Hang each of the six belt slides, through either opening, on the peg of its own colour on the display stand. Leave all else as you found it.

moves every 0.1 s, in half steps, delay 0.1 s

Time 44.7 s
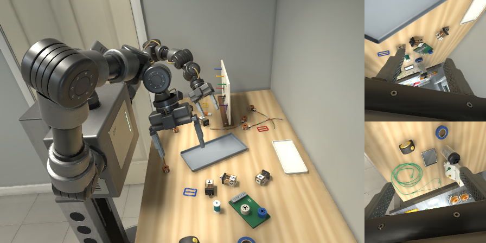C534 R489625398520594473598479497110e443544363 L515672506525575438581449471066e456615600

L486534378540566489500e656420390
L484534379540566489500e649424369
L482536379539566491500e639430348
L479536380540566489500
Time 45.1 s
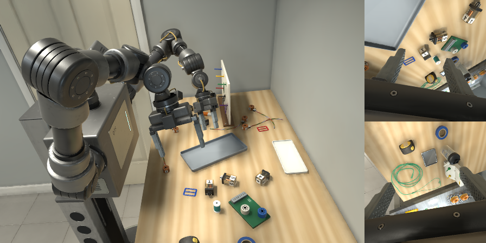C534 R489625398520594473598479497110e443544363 L512679483507588453555457428066e484601576

L476538383540566489500
L475540385540566489500
L472542388540566489500
L469546391540566489500e549472280
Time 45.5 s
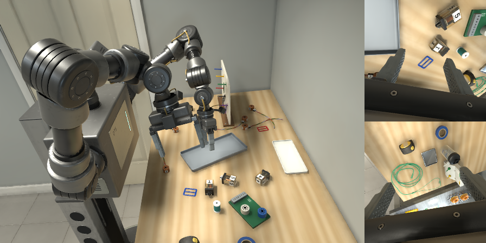C534 R489625398520594473598479497110e443544363 L507687462498597477515477404066e502593539

L463550395540566489500e526482273
L459554400538560490500e507498284
L450564408525540494500e500526322
L444570420512520496500e497544365
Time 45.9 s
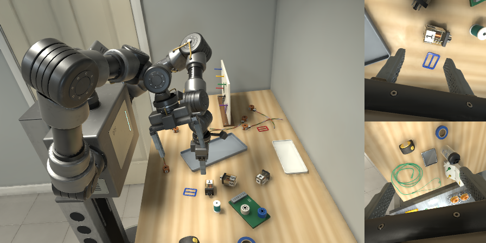C534 R489625397520594473598479497110e443544363 L500696445499600497483497402066e505592500

L437574450503508499500e501552409
L437570480503506499500
L447556505503506499500
L463540514503506499500
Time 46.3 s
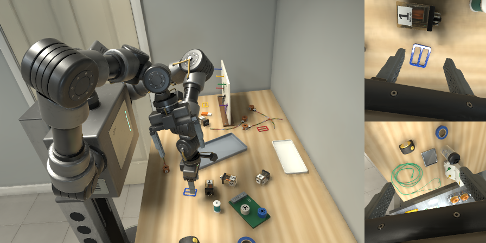C534 R489625398520594473598479497110e443544363 L488710440500600500477500403066e505601485

L483520513
hold
L499500502
hold
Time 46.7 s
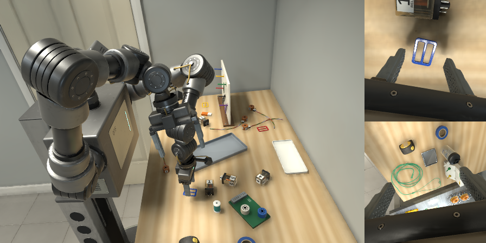C534 R489625398520594473598479497110e443544363 L487712441500600501476501403066e505603485

hold
L497510501
L497522503
L494534504500502500500
R500500500 L496534505
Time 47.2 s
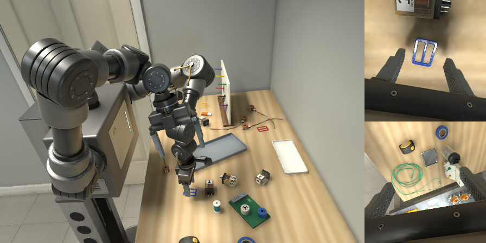C534 R489625398520594473598479497110e443544363 L486714441500600500476501403066e506606484

L497528503
L499518502
L500510500
hold
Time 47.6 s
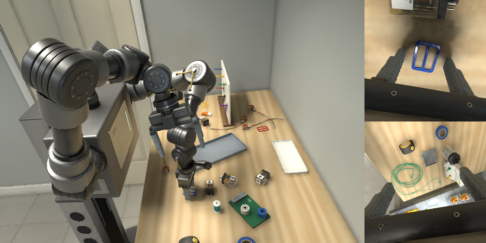C534 R489625398520594473598479497110e443544363 L486719442500600500475501403066e507610483

L499502502500500500460
L499502502500500500460
L499502502502500501460
L502502501503500499460
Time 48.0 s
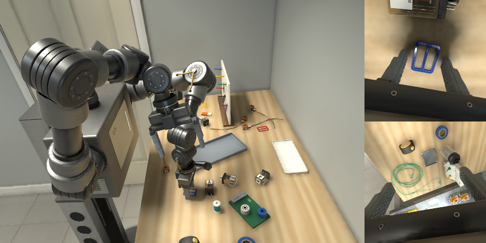C534 R489625398520594473598479497110e443544363 L486719442500600500475500403042e507610484

L502502501501500498490
L500502500501500498490
L500502500500500500490
hold
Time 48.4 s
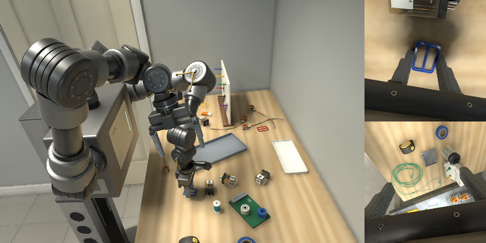C534 R489625398520594473598479497110e443544363 L486719442501600500475501403039e507610483

hold
hold
hold
L506484502500498500500
L513462505501496498500
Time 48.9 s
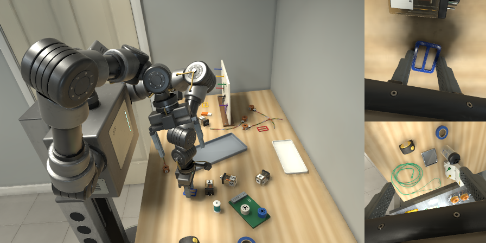C534 R489625398520594473598479497110e443544363 L486719442500600500475500403039e507609484

L533436510497490497500
L550422516494484494500e492432552
L570418525492478493500
L583418530491476490500
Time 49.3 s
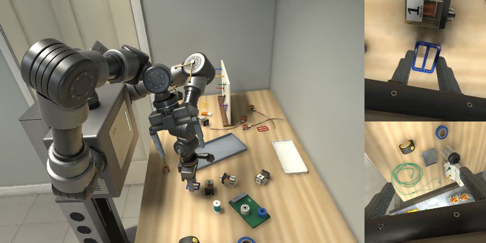C534 R489625397520594473598479497110e443544363 L492707444503600498482499402039e506598493

L591420537489472490500
L591424543490470488500
L591426549490470488500
L589428553488470487500e482458587
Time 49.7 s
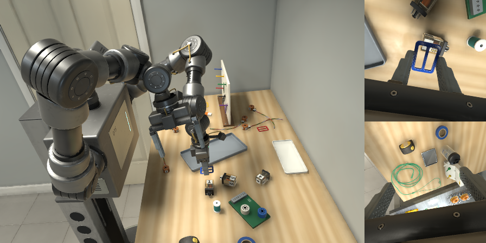C534 R489625398520594473598479497110e443544363 L509693451511599493500492400039e504589510

L588428557488470487500
L586430563486468486500
L582430568485468488500
L578430573485470488500
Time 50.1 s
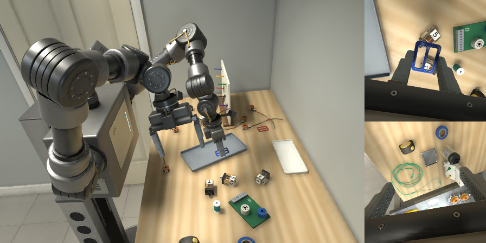C534 R489625398520594473598479497110e443544363 L526679462521597487519483403039e500583527

L572430577485470488500
L568430582486470486500e461482584
L563432584484468486500e458484583
L559432589484468486500
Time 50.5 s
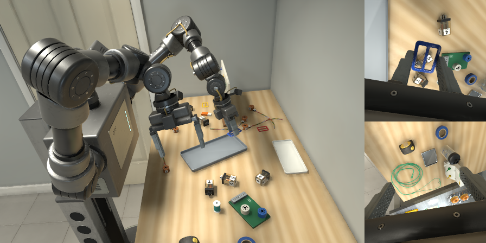C534 R489625398520594473598479497110e443544363 L540666476531593482536472411039e494580543

L554434594483468488500
L550436599483470488500
L545438601481470487500
L539438605481470487500e445508582
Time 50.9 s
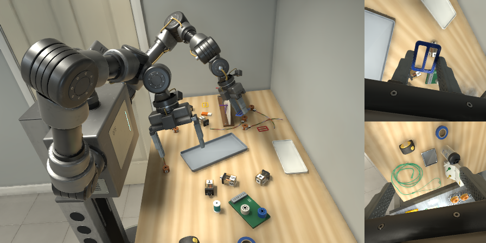C534 R489625398520594473598479497110e443544363 L550654494542588479550459424039e485580560

L531442609481468487500e442510579
L526444611481468487500e441514576
L521448614479468488500e439524576
L516452616479470488500e437530575
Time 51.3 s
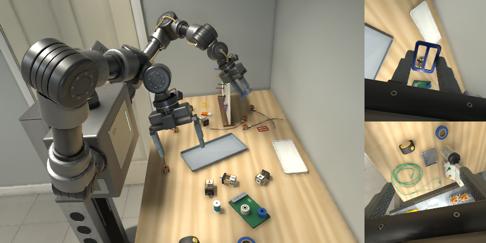C534 R489625398520594473598479497110e443544363 L556643514554582478559445441039e474583575

L508458620479470488500e433536574
L502460620479470486500e434542572
L495464619477470487500e431544567
L491470620477468487500
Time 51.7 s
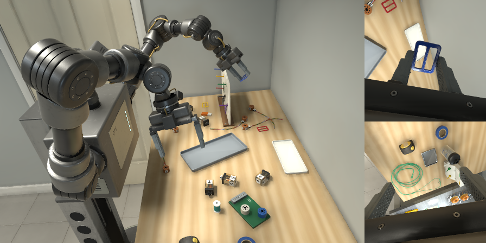C534 R489625398520594473598479497110e443544363 L558634539565573478564432465039e462591588

L484478622475468487500
L479484624475470487500
L473492622474470489500
L469496621474470489500
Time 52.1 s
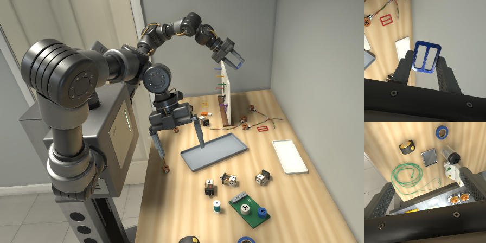C534 R489625398520594473598479497110e443544363 L555631559574565480564424487039e449603600

L464506617472470488500
L460512617472472488500
L455520613472472488500
L452528610472472488500
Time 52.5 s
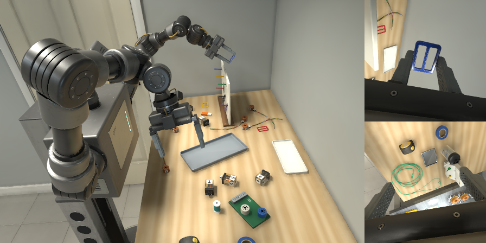C534 R489625398520594473598479497110e443544363 L548632582581556484558419513039e436620607

L450540605471472487500
L447546600468472489500
L445556595468472489500
L444562590468472489500e438604490
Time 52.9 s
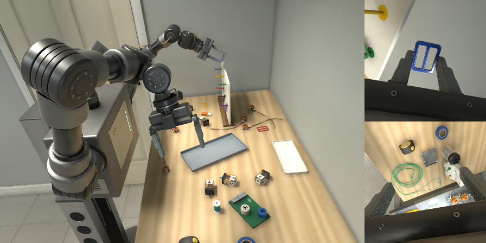C534 R489625398520594473598479497110e443544363 L539639602588547489547421539039e423639609

L445574582468474489500e442606484
L448580575467474490500e444600478
L454584562469478491500e450588474
L463580550471480492500
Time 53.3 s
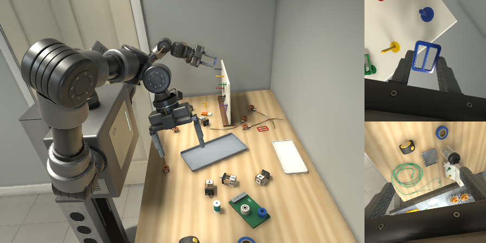C534 R489625398520594473598479497110e443544363 L529653617592539495534429562039e412657605

L479566535477484492500
L494550523485488495500
L502528513492494497500
hold
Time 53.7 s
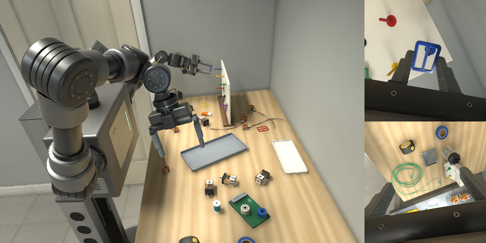C534 R489625398520594473598479497110e443544363 L526666624594535499524437574039e409665602

hold
hold
hold
hold
L508500494
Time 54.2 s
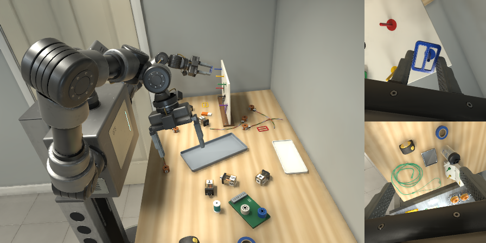C534 R489625398520594473598479497110e443544363 L526666624594535499524437574039e409665602

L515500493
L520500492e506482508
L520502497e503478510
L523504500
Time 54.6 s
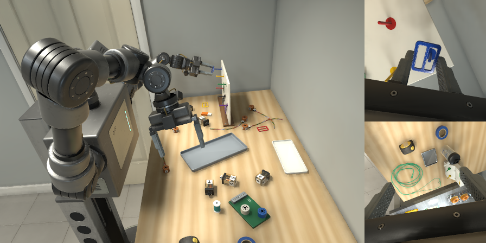C534 R489625398520594473598479497110e443544363 L529666623594535499524437574039e409663603

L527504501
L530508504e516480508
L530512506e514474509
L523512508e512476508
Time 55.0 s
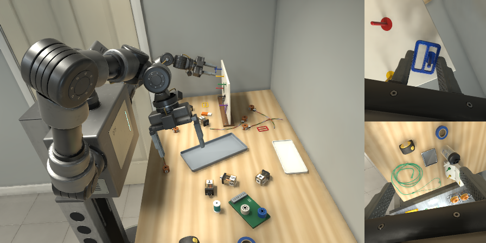C534 R489625398520594473598479497110e443544363 L534667624594535499524437574030e412659605

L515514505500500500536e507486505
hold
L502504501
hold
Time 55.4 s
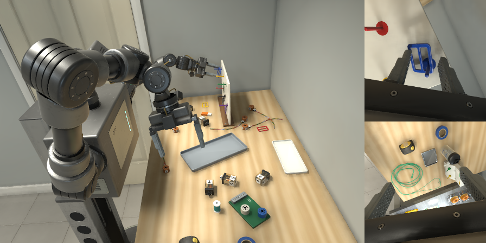C534 R489625398520594473598479497110e443544363 L536669625594535499524437574060e413657605

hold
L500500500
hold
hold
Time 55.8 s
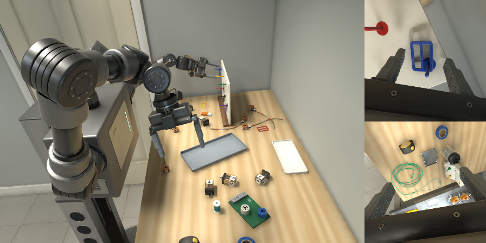C534 R489625398520594473598479497110e443544363 L536669625594535499524437574066e413657605

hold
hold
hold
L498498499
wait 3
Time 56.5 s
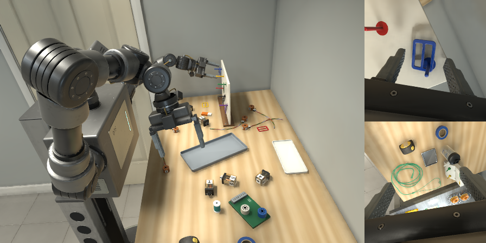C534 R489625398520594473598479497110e443544363 L536669625594535499524437574066e413657605

L487500500499498504500
L473502499497496509500
L453514496489488524500
L443528492484478539515
L440546485480472550500
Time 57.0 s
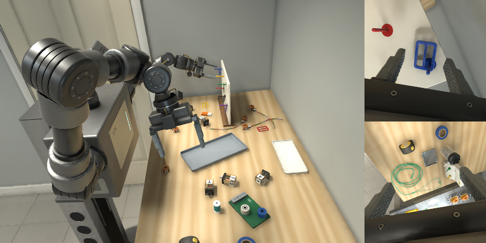C534 R489625398520594473598479497110e443544363 L530671625590543502526443578066e410655605

L445560480480470555500e525454513
L454572479480470556500e540448514
L462578480480472556500
L467582480478470556500
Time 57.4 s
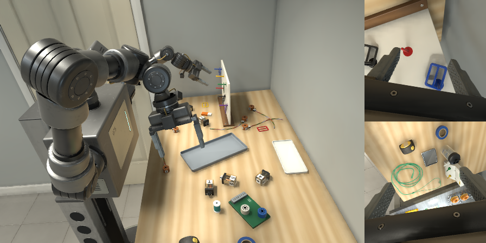C534 R489625398520594473598479497110e443544363 L520682621569571510526462589081e416646608

L471582479479470554500
L476582479480470555500
L480582480480472556500
L483576483480472556500e625428483
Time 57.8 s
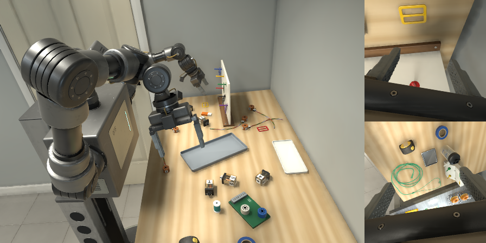C534 R489625398520594473598479497110e443544363 L515697618538592509518483597081e432631608

L486566486479472552500
L489552490482476545500
L490538492485482535500
L493520495493490521500
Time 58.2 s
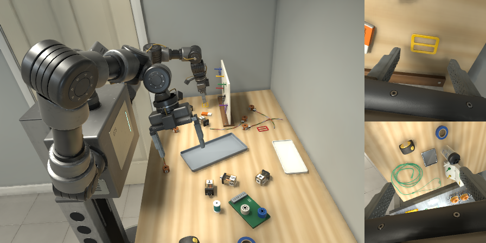C534 R489625398520594473598479497110e442544363 L513709615506600501504499600081e453624602

L496508499
hold
hold
hold
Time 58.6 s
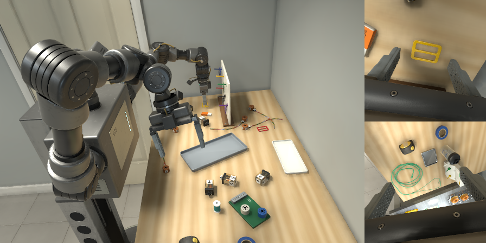C534 R489625398520594473598479497110e442544363 L512711615500600499501501600081e456624601

L502512501500498500500
L502526501
L502536501
L502536501
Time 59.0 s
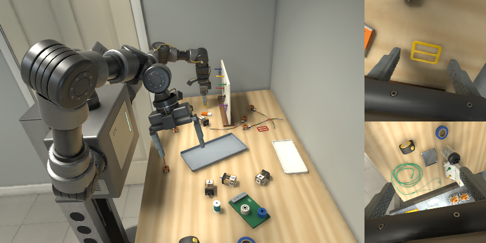C534 R489625398520594473598479497110e442544363 L512714615500600499500501600081e457625601

L500526500
L500516500
L500506500
hold
